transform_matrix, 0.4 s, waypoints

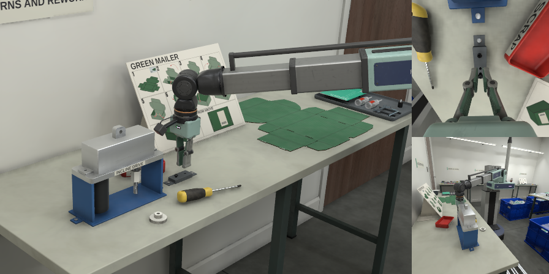R 486 -629 832, 0 0 -100, 0 -100 0, 9. Camera 1678 520 1581, -69 -62 -38, -68 73 5
matrix: 1.000 0.001 -0.002 0.486 0.001 -1.000 0.002 -0.629 -0.002 -0.002 -1.000 0.832; gripper: 0.009

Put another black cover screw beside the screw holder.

matrix: 1.000 0.001 -0.002 0.487 0.001 -1.000 0.002 -0.629 -0.002 -0.002 -1.000 0.824; gripper: 0.000
